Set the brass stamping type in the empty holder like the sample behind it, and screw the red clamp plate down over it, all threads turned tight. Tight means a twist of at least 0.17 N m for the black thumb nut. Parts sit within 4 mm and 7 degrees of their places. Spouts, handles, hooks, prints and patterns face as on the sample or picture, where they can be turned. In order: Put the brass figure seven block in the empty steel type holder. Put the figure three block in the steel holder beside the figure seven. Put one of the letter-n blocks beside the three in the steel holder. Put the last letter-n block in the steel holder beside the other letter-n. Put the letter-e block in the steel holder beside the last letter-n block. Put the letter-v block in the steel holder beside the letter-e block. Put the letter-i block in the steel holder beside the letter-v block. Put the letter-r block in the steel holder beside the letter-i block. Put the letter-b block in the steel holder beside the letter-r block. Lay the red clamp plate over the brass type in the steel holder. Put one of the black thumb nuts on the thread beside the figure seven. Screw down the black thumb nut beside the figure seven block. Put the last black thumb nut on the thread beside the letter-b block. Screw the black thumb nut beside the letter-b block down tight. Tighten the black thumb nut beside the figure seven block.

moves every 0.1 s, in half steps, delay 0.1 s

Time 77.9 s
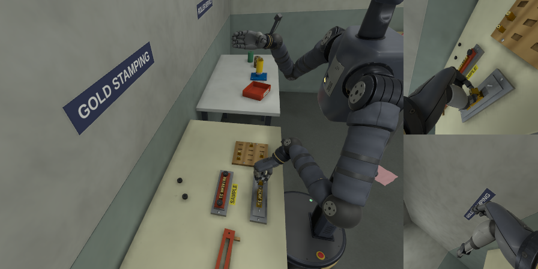C541 R541570470473483405407480530096t515488623i521606624m504606625r487607622l472604602e619643542 L550704397492594467597500476003t515465624i516440626m507455563r490457556l478459551e586648327

L502518498502496508500t502490497
L502524498502496506500
L502522498
L500518498
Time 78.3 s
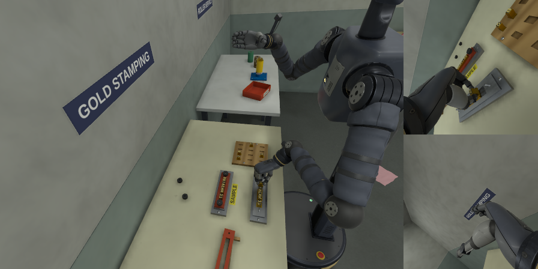C541 R541569470473483405407480530096t515488623i521606624m504606625r487607622l472604602e619643542 L550707397489594467597504478003t516466624i516440626m507455563r490457556l478459551e588649327

L500516498
L500514498
L500512498
hold
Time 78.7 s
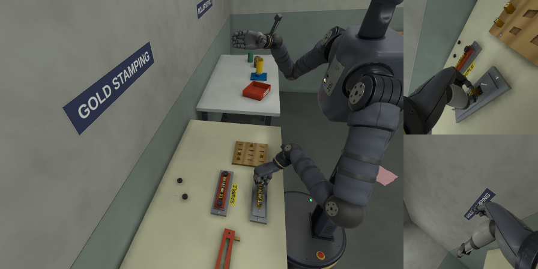C541 R541570470473483405407480530096t515488623i521606624m504606625r487607622l472604602e619643542 L550711396489594467598504478003t516466624i516440626m507455563r490457556l478459551e589649327

L500502500
hold
hold
Lt501492498i501509497
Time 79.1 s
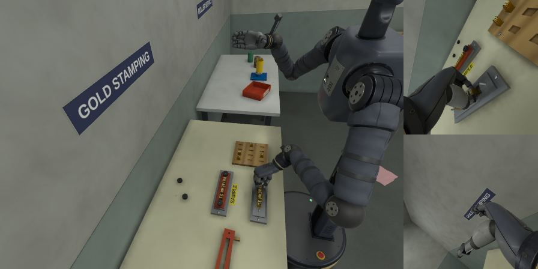C541 R541569470473483405407480530096t515488623i521606624m504606625r487607622l472604602e619643542 L550712396489594467598504478003t516466624i516440626m507455563r490457556l478459551e589650328

Lt500497499i500503499
L500498500t500501500i500499500
Lt500502500i500498500
Lt500503500i500497500
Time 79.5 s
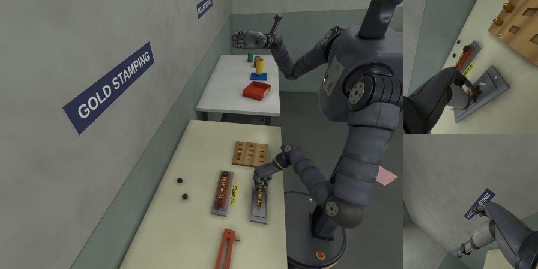C541 R541570470473483405407480530096t515488623i521606624m504606625r487607622l472604602e619643542 L550712396489594467598504478005t516467624i516438626m507455563r490457556l478459551e589650328

Lt500504500i500496500
Lt500506500i500494500m500500502r500502504l500500503
Lm500501507l500501503
Li499498500m500502508r500502507l501502506
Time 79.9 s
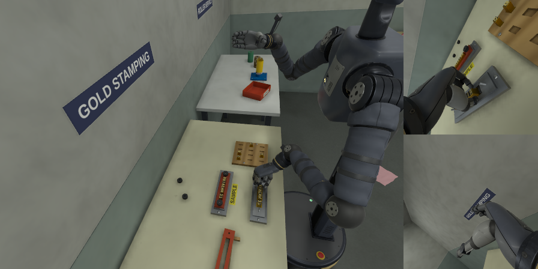C541 R541570470473483405407480530096t515488623i521606624m504606625r487607622l472604602e619643542 L550712396489594467598504478013t515472624i516433626m507456564r490458558l478459553e589649328

Lm500501507r500500504l501501503
L502498500m500500502r500500504l500500503
L502490500t500501500m500500502l500500502
L500480502m500500502r500500502
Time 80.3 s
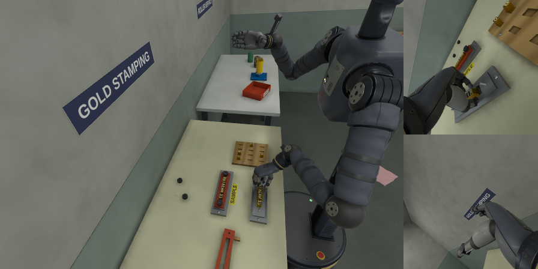C541 R541570470473483405407480530096t515488623i521606624m504606625r487607622l472604602e619643542 L550711396489594467598504478015t515474624i515432626m507457572r490459564l478460557e589649328

L494468520r500500502e486502512
L489464540m499499501l501500501e478514530
L481472566r500501501e475528558
L475482586m500499501e473536580
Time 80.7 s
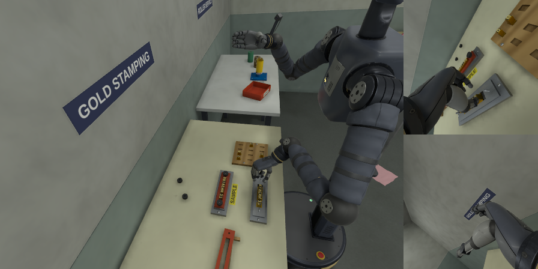C541 R541569470473483405407480530096t515488623i521606624m504606625r487607622l472604602e619643542 L549706400489594468598504478015t515475624i515432626m506457574r490459566l478460559e586650330

L473490594500502498500l500501501e473534590
L473498594e473528592
L473500594500502498500
L473498594500502498500
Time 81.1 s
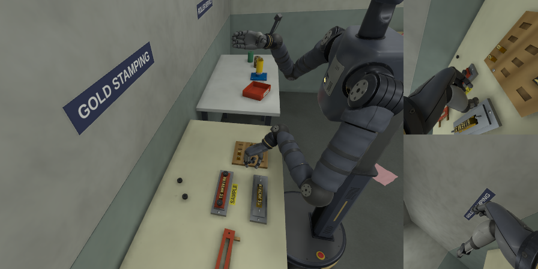C541 R541570470473483405407480530096t515488623i521606624m504606625r487607622l472604602e619643542 L542703423490594467597503477016t515475624i515432626m507456574r490460566l478461560e580658349

L473498594500502498500
L473502592
L475510590500500498500e481496592
L477518584
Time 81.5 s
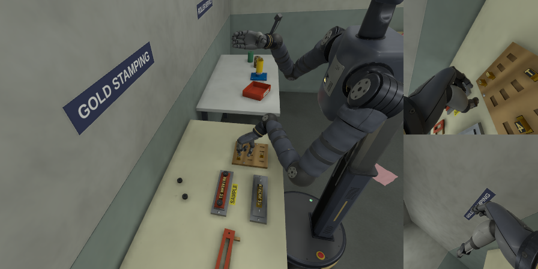C541 R541570470473483405407480530096t515488623i521606624m504606625r487607622l472604602e619643542 L536704443491594467597501476016t515475624i515432626m507456574r490460566l478461560e576660370

L483532560500502500500
L490542534
L496536512
L500524500502500500500
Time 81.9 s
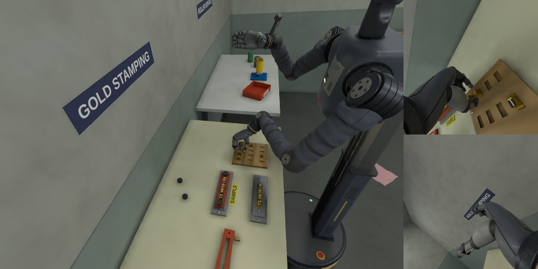C541 R541570471473483405407480530096t515488623i521606624m504606625r487607622l472604602e619643542 L533710455492594466597500476016t515475624i515432626m507456574r490460566l478461560e575659385

L500512498
L500504500
hold
hold
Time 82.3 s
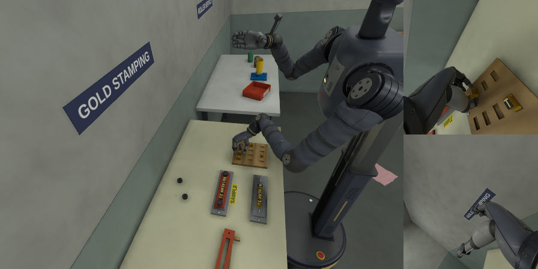C541 R541569470473483405407480530096t515488623i521606624m504606625r487607622l472604602e619643542 L533713455492594467597500476016t515475624i515432626m507456574r490460566l478461560e575659385

Lt500496500i500505500
Li500506500
Lt500496500i501506500
Lt500496500i501506500
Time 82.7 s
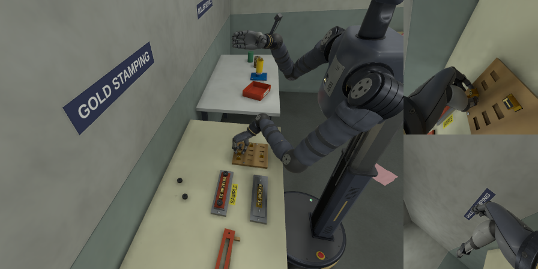C541 R541569470473483405407480530096t515488623i521606624m504606625r487607622l472604602e619643542 L533713455492594467597500476010t515471624i515436626m507456574r490460566l478461560e575659385

Lt500496500i501506500
Lt499496500i500506500
Lt500499500i500503499
Lt500495498i501507497m500500499r500500499l501499499
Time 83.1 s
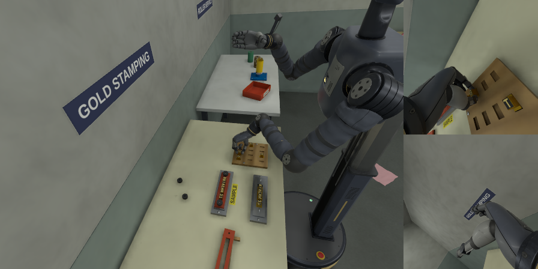C541 R541570470473483405407480530096t515488623i521606624m504606625r487607622l472604602e619643542 L533713455492594467597500476005t515469625i516441626m506456574r490460566l478461560e575659385

Lt501490497i502511496m500500497r500500497l501500497
Lt501489497i502512496l501500497
Lt501488497m500500497r500500497l501500497
L500490500m500500497r500500497l501499497
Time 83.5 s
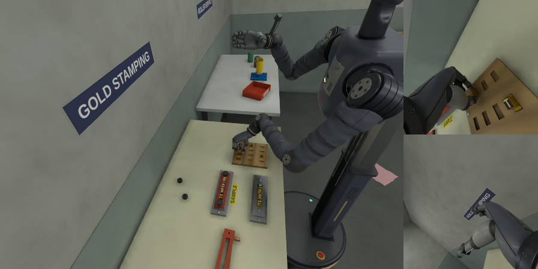C541 R541570470473483405407480530096t515488623i521606624m504606625r487607622l472604602e619643542 L533713455492594467597500476004t515468624i516442626m507456572r490460563l479461557e575659385

L502478498t501489497m500500497r500500497
L504460488m500500497r500500497l500500498
L508450472m500500497r500499497l500500498
L517454444e493500444
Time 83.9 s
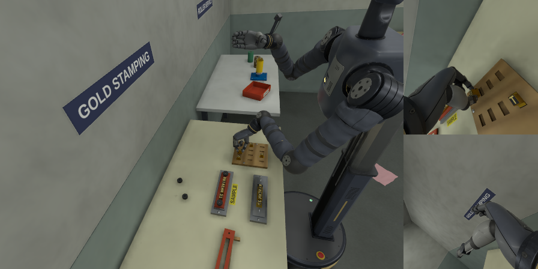C541 R541570470473483405407480530096t515488623i521606624m504606625r487607622l472604602e619643542 L533707453492594467597500476004t515468624i516442626m507456568r490460560l479460554e575659384

L525466420m500500497r500499498l500499498e499502422
L529482408e511502410
L531494406m500500497r500499498e517500408
L529498408e521494408
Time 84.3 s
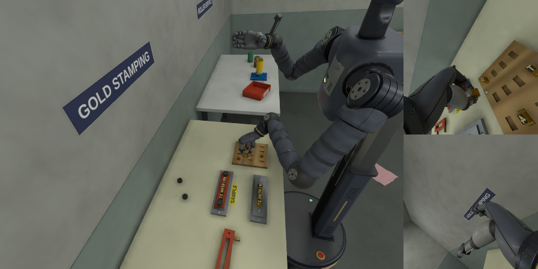C541 R541569470473483405407480530096t515488623i521606624m504606625r487607622l472604602e619643542 L539701436492594467597500476004t515468624i516442626m507456565r490459557l479459552e575660368

L529500408m500499498r500499499l500499499e523488408
L529500408e523480408
L529502408e525474410
L527504414r499499499e525470416
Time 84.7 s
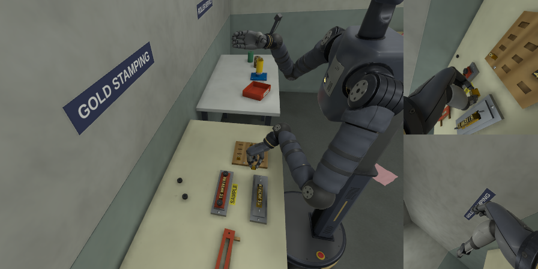C541 R541570470473483405407480530096t515488623i521606624m504606625r487607622l472604602e619643542 L544701418492594467597500476004t515468624i516442626m507455563r490458556l478459551e580657347

L525506424e523468426
L517512446
L510516470
L504512488
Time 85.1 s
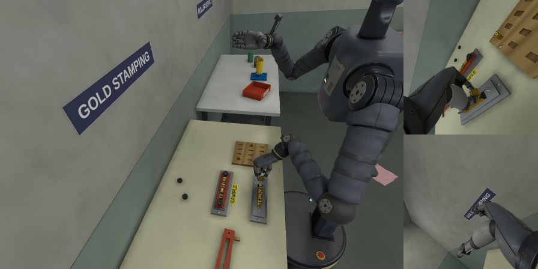C541 R541569470473483405407480530096t515488623i521606624m504606625r487607622l472604602e619643542 L550703401492594467597500476004t515468624i516442626m507455563r490457556l478458551e585651331

hold
hold
hold
L498508500500498498500
L498518500
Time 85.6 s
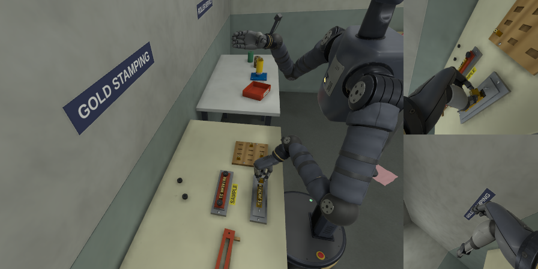C541 R541570470473483405407480530096t515488623i521606624m504606625r487607622l472604602e619643542 L550704400492594467597500476004t515468624i516442626m507455563r490457556l478458551e586650330

L498522498
L500522498
L500520498
L500516498
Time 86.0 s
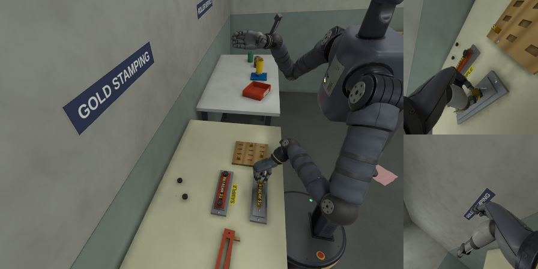C541 R541570470473483405407480530096t515488623i521606624m504606625r487607622l472604602e619643542 L550708400493594467597499477004t515468624i516442626m507455563r490457556l478458551e587651330

L500512500
L500512500
hold
hold
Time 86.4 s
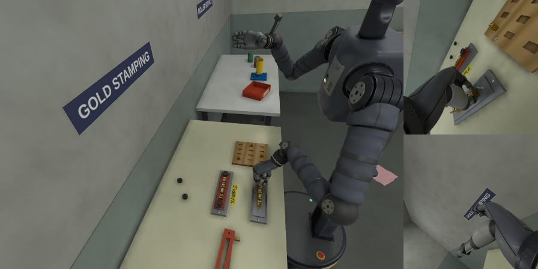C541 R541569470473483405407480530096t515488623i521606624m504606625r487607622l472604602e619643542 L550712400493594467597499477004t515468624i516442626m507455563r490457556l478458551e588651330

hold
Lt500494498i501506498
Lt499500500i500501500
L500498500t500501500i500498500
Lt500502500i499497500
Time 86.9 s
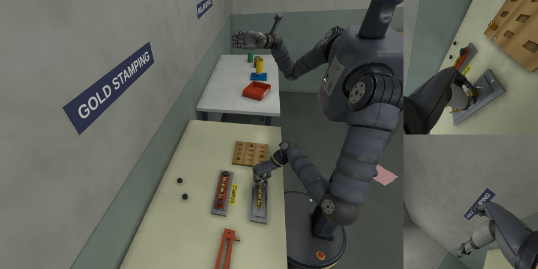C541 R541570470473483405407480530096t515488623i521606624m504606625r487607622l472604602e619643542 L550712400493594467597499477005t515469624i516441626m507455563r490457556l478458551e588651330

Lt500503500i499496500
Lt500507500i499491500m500500502r500501502l500501501
Lt500515500i500484500m500502506r500502506l501503503
Lt500519500i500480500m500501504r500501505l501502505
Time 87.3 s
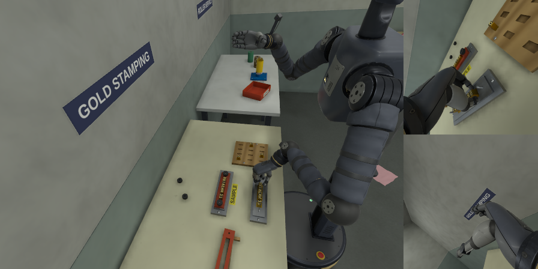C541 R541569470473483405407480530096t515488623i521606624m504606625r487607622l472604602e619643542 L550712400493594467597499477012t515473624i515436626m507455563r490458556l478459551e588651330

Lt500513500m499501507
Lm499500506r500500502l500500502
Lm500500505r500500502l500500502
Lm500500503r500500502
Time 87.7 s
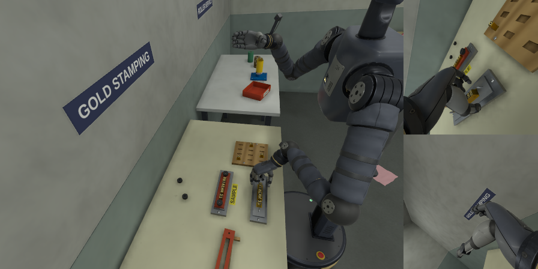C541 R541570470473483405407480530096t515488623i521606624m504606625r487607622l472604602e619643542 L550712400493594467597499477037t515489625i515417626m506456570r490459561l479461556e588651330

L500494500r500500502l501500502
L500482500r500500502
L494470488r500500502l500500502
L480462468l500500502
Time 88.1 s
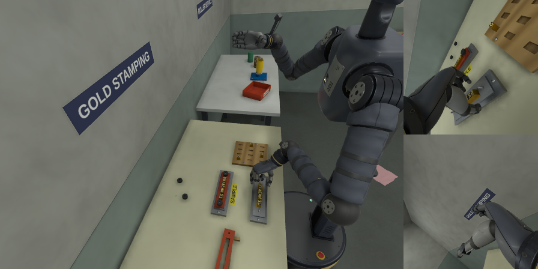C541 R541570470473483405407480530096t515488623i521606624m504606625r487607622l472604602e619643542 L550710400493594467597499477039t515490625i515416626m506456574r490459564l479461558e588651330

L463466445r500501501e481454452
L451478427498502500500e481438440
L445488415
L443496411498502500500
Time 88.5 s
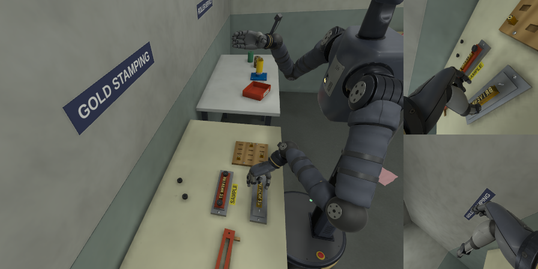C541 R541569470473483405407480530096t515488623i521606624m504606625r487607622l472604602e619643542 L543703389493594466597499476039t515490625i515416626m506456574r490460566l478461560e585641320

L443500411498502500500
L443500413498504502500
L443500413498504502500
L443500413498504502500
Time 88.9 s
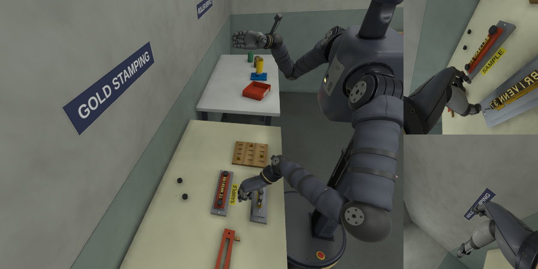C541 R541569470473483405407480530096t515488623i521606624m504606625r487607622l472604602e619643542 L530703369492593465597499474039t515490625i515416626m506456574r490460566l478461560e585627309

L443498413
L443498413498502502500
L443500413498504502500
L443500413
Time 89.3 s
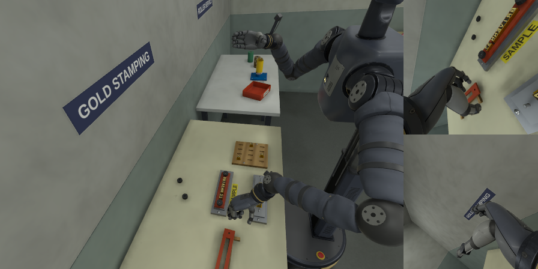C541 R541570470473483405407480530096t515488623i521606624m504606625r487607622l472604602e619643542 L518703350490593464596499472039t515490625i515416626m506456574r490460566l478461560e585616303

L445502415498502500500
L447508421498502500500e490484498
L457514437
L473518460
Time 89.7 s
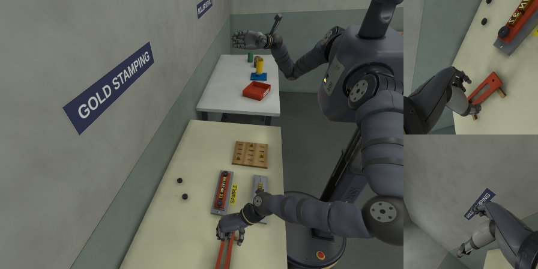C541 R541569470473483405407480530096t515488623i521606624m504606625r487607622l472604602e619643542 L506704331489592463595499470039t515490625i515416626m506456574r490460566l478461560e584610301

L490518482
hold
L500502500498500502500
hold
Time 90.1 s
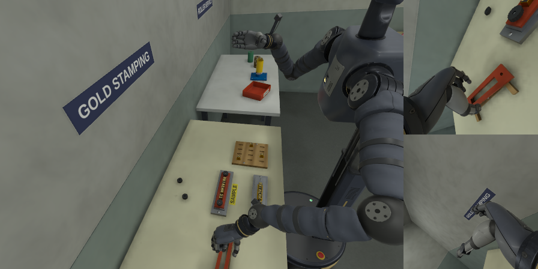C541 R541570470473483405407480530096t515488623i521606624m504606625r487607622l472604602e619643542 L502707325489592463595499470039t515490625i515416626m506456574r490460566l478461560e583611302

hold
hold
L502510500
L502520502500502500500
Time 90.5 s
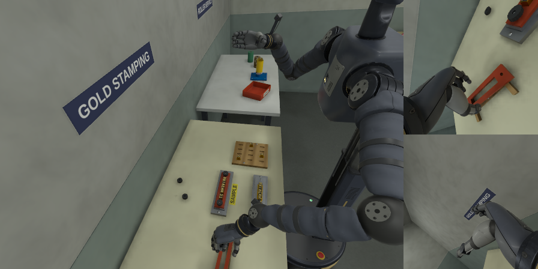C541 R541569470473483405407480530096t515488623i521606624m504606625r487607622l472604602e619643542 L502707325488592462595500470039t515490625i515416626m506456574r490460566l478461560e583612302

L500530502
L500534500
L500530500
L500520500
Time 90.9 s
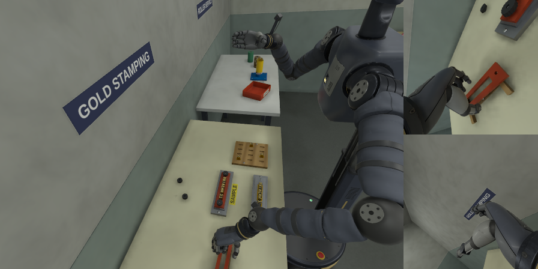C541 R541569470473483405407480530096t515488623i521606624m504606625r487607622l472604602e619643542 L502712326488592463595500469039t515490625i515416626m506456574r490460566l478461560e583616304

L500510500
hold
hold
hold
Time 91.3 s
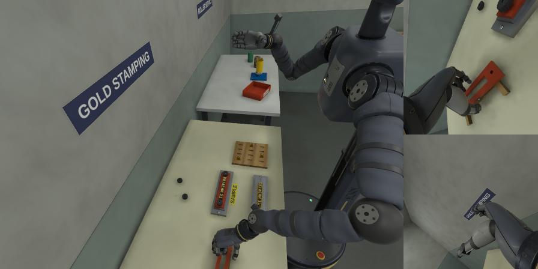C541 R541569470473483405407480530096t515488623i521606624m504606625r487607622l472604602e619643542 L502716326488592463595500469039t515490625i515416626m506456574r490460566l478461560e583618305

Lt500496500i500503500
hold
Lt500496500i500503500
Lt500496500i500504500
Li500505500
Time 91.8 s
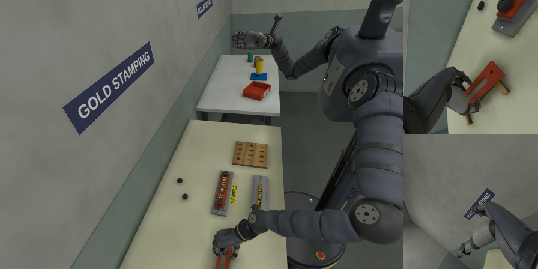C541 R541570470473483405407480530096t515488623i521606624m504606625r487607622l472604602e619643542 L502716326488592463595500469033t515486625i515419626m506456574r490460566l478461560e583618305

Lt500497500i500506500
Lt500496500i500506500
Lt500496500i500507500
Lt500496500i500507500
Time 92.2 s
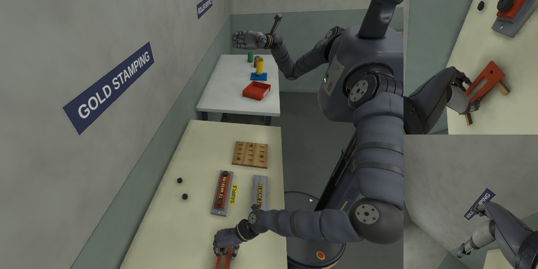C541 R541570470473483405407480530096t515488623i521606624m504606625r487607622l472604602e619643542 L502716326488592463595500469026t515482625i515426626m506456574r490460566l478461560e583618305

Lt500496499i500506498
Lt501487498i502513497m500500497r500500498l500500498
Lt502479495i503520494r500500497l501500497
L502492500t502477495i503521494m500500497r500500497
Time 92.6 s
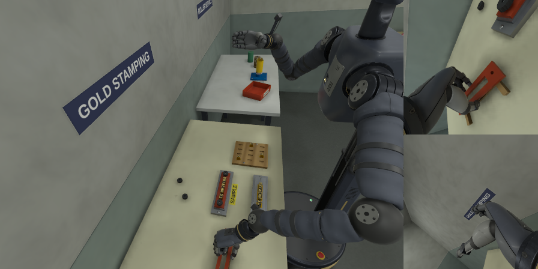C541 R541570470473483405407480530096t515488623i521606624m504606625r487607622l472604602e619643542 L502716326488592462595500469024t515482624i516428625m506456573r490460565l478461559e583618305

L502480500i502522494m500500497r500500497l501499497
L504458506m500500497r500500497
L512436518500498500500m500500497r500500497l501500498
L529436540t501477495m500500497r500499497l500500498
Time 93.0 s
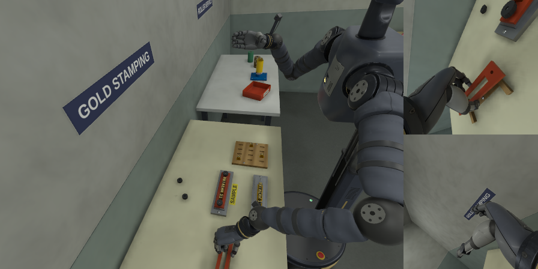C541 R541570470473483405407480530096t515488623i521606624m504606625r487607622l472604602e619643542 L503710326488592462595500469023t515481624i515429625m506456569r490460561l479460555e584615303

L547456563500498500500
L559478579500498500500m500500497r500499497l500500498
L563492585500498500500
L563500587500498500500m500499497r500499498l500499498e496530512
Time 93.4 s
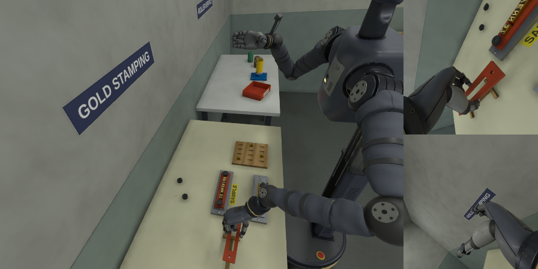C541 R541569470473483405407480530096t515488623i521606624m504606625r487607622l472604602e619643542 L511701338488592462596500471023t515481624i515429625m506456566r490459558l479460553e586610301

L563502587500496498500
L563498585
L565500585500498500500r500498499l500499499
L565500587500496500500
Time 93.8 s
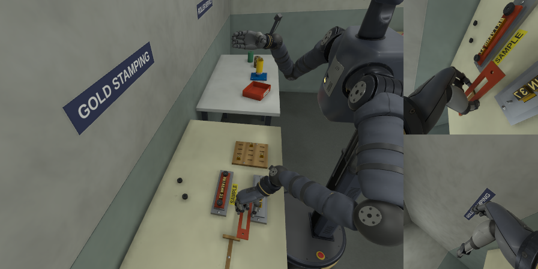C541 R541570470473483405407480530096t515488623i521606624m504606625r487607622l472604602e619643542 L527701360490592462596500473024t515481624i515429625m506455563r490458556l478459551e585618304

L565500587
L561500583
L559504579500498500500e503566550
L549510565e503556548
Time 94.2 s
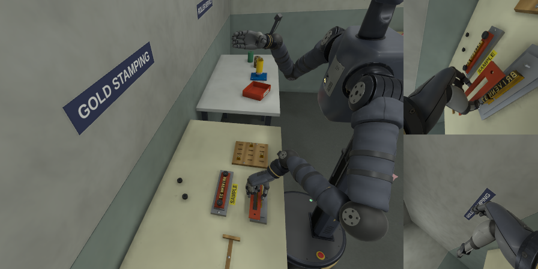C541 R541569470473483405407480530096t515488623i521606624m504606625r487607622l472604602e619643542 L541702378490592462597500475024t515481624i515429625m506455563r490457556l478458551e586633312

L531516542
L516516520
L506508506
hold
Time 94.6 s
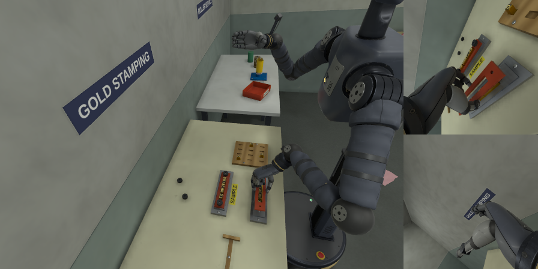C541 R541570470473483405407480530096t515488623i521606624m504606625r487607622l472604602e619643542 L547704387490592462597500475024t515481624i515429625m506455563r490457556l478458551e587642320

hold
L500498502
L500502502500500498500
L498508502498500494500
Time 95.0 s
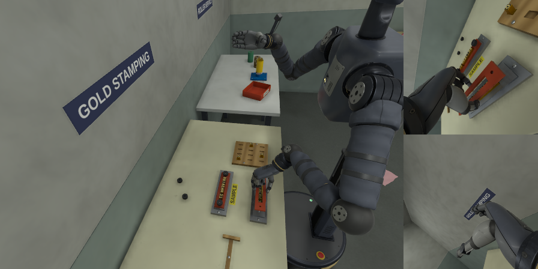C541 R541570470473483405407480530096t515488623i521606624m504606625r487607622l472604602e619643542 L547705386490592462597500475024t515481624i515429625m506455563r490457556l478458551e587642320

L498514500
L498516500500500498500
L500516500
L502514500
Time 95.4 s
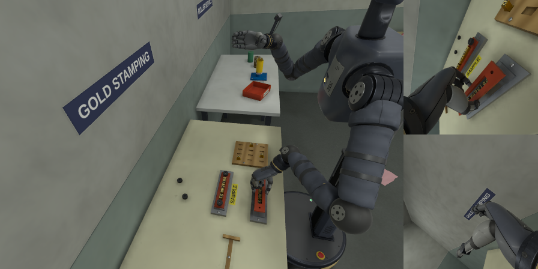C541 R541570470473483405407480530096t515488623i521606624m504606625r487607622l472604602e619643542 L547708387493592461597497475024t515481624i515429625m506455563r490457556l478458551e587643321

L502516500t500477494
L500516500
L500516500
L500514500
